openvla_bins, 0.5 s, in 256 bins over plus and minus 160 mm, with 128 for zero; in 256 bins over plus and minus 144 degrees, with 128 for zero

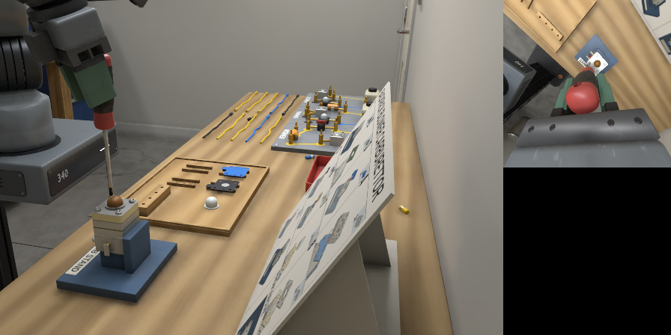R -208 -101 634, 21 82 53, 65 29 -70, 33. Base. Camera 1221, 1 -93 -36

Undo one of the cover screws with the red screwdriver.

127 115 126 127 143 134 0 128 128 128
